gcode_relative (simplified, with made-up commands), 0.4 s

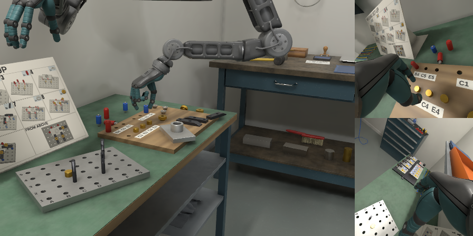R 634 -48 370, 0 0 -100, 100 0 0, 96, tips 15 -12 123, 21 106 124, 4 106 125, -13 107 122. L 212 -2 100, 0 1 -100, -65 76 1, 19, tips 15 -23 124, 16 -71 125, 6 -44 74, -10 -40 66. Base. Camera 1303 565 471, -88 -35 -32, -38 93 1

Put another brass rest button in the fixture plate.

T2 G91 G1 X-8.7 Y0.2 Z-27.6 A0.0 B0.0 C0.0 S19.3
